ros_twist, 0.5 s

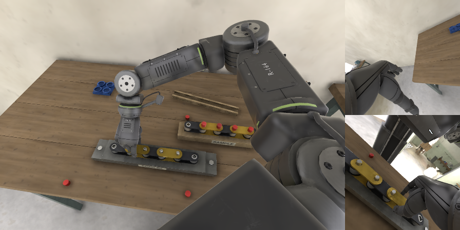R 379 -79 57, -2 1 -100, -77 64 2, 18, tips 13 19 105, 12 61 106, 6 38 53, -9 35 47, -18 35 43. L 476 402 302, 0 0 -100, -100 0 0, 81, tips 13 10 103, 18 -89 104, 3 -90 105, -11 -90 102, -24 -88 86. Base. Head -33 51. Camera 117 -40 523, 52 -34 -78, -54 -84 0

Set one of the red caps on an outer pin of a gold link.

right_twist: {linear: {x: 0.000, y: 0.000, z: 0.094}, angular: {x: -0.01, y: -0.02, z: 0.01}}
right_gripper: {position: 0.023}
right_thumb: {thumb_x: 0.000, thumb_y: -0.004, thumb_z: 0.000}
right_index: {index_x: 0.000, index_y: 0.002, index_z: 0.000}
right_middle: {middle_x: 0.000, middle_y: -0.003, middle_z: 0.017}
right_ring: {ring_x: 0.000, ring_y: -0.003, ring_z: 0.012}
right_little: {little_x: 0.001, little_y: -0.004, little_z: 0.012}
left_twist: {linear: {x: 0.000, y: 0.000, z: 0.000}, angular: {x: 0.00, y: 0.00, z: 0.00}}
left_gripper: {position: 0.081}
left_thumb: {thumb_x: 0.000, thumb_y: 0.000, thumb_z: 0.000}
left_index: {index_x: 0.000, index_y: 0.000, index_z: 0.000}
left_middle: {middle_x: 0.000, middle_y: 0.000, middle_z: 0.000}
left_ring: {ring_x: 0.000, ring_y: 0.000, ring_z: 0.000}
left_little: {little_x: 0.000, little_y: 0.000, little_z: 0.000}
cmd_vel: {linear: {x: 0.000, y: 0.000}, angular: {z: 0.000}}
head: {pan: 0.00, tilt: 0.00}
